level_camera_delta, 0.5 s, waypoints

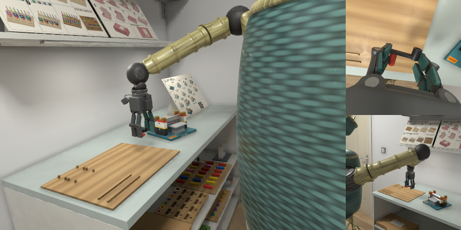R -141 283 909, 0 100 0, 59 0 81, 64. Base. Camera 395, -2 24 97, 100 7 0

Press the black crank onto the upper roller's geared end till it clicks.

R607475662500432500490 B500500500
